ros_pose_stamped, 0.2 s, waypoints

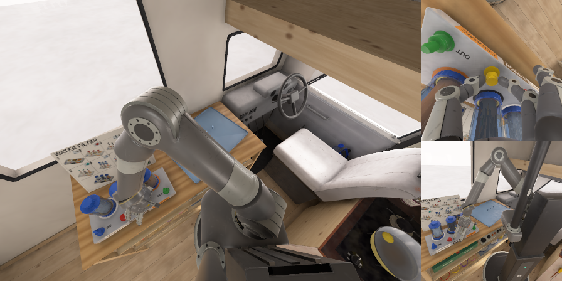R 164 504 82, 7 19 -98, -93 38 1, 26, tips 0 -26 175, 30 95 177, 0 24 178, -30 95 176. Base. Camera 10 154 898, 55 -2 -84, -5 -100 0
pose: {position: {x: 0.1641, y: 0.5037, z: 0.0817}, orientation: {x: -0.555, y: 0.826, z: 0.060, w: 0.083}}
gripper: {position: 0.0263}
thumb: {thumb_x: 0.0000, thumb_y: -0.0257, thumb_z: 0.1752}
index: {index_x: 0.0303, index_y: 0.0947, index_z: 0.1765}
middle: {middle_x: 0.0000, middle_y: 0.0238, middle_z: 0.1777}
ring: {ring_x: -0.0303, ring_y: 0.0946, ring_z: 0.1764}
base: {forward: 0.0000, left: 0.0000, turn_left: 0.000}

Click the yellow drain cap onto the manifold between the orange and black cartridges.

pose: {position: {x: 0.1643, y: 0.5041, z: 0.0908}, orientation: {x: -0.550, y: 0.829, z: 0.059, w: 0.086}}
gripper: {position: 0.0260}
thumb: {thumb_x: 0.0000, thumb_y: -0.0256, thumb_z: 0.1751}
index: {index_x: 0.0303, index_y: 0.0943, index_z: 0.1767}
middle: {middle_x: 0.0000, middle_y: 0.0230, middle_z: 0.1774}
ring: {ring_x: -0.0303, ring_y: 0.0945, ring_z: 0.1765}
